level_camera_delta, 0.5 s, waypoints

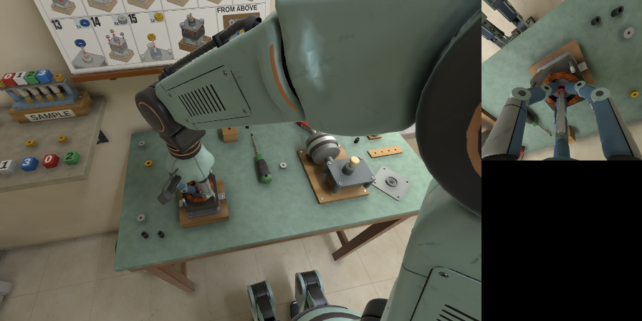R -101 467 258, 0 100 -1, -66 1 75, 16, tips 0 -16 146, 14 7 146, -14 8 146. Base. Camera 571, 0 81 59, 100 0 0

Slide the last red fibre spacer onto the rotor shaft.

R500468500500500500505t500498500i504501501m499500500 B499500500
